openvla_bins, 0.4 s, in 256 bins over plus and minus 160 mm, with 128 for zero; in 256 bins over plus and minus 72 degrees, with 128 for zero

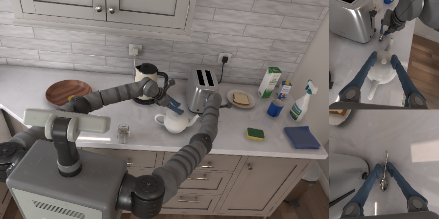R 294 60 1596, 17 43 89, 26 85 -46, 17. L 77 -6 1433, 64 42 64, 26 67 -70, 45. Camera 1085, 12 -74 -66

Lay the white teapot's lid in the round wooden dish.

128 128 128 128 128 128 14 128 128 128 128 128 128 18
